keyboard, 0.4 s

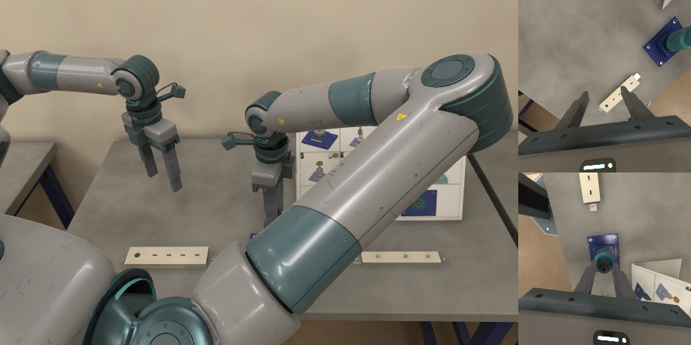R -3 663 634, 1 100 -1, 29 0 96, 36. L -260 616 718, 0 100 0, 77 0 -64, 77. Base. Camera 1654, -4 65 76, 100 6 0

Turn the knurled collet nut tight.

R> a1 s1 q29
